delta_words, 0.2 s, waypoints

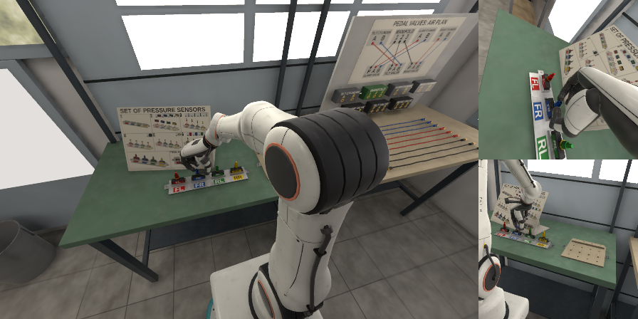R -186 576 511, 0 100 1, -93 0 36, 7, tips 24 46 155, 25 87 156, 9 61 105, -14 57 94, -30 55 84. Base. Camera 1492, 0 70 72, 100 0 0

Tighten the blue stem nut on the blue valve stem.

R left 3 down 1 near 1 tipnear 1 ccw 38 open 1t500500500i500500500m500500500r500500499l501500499 B500500500
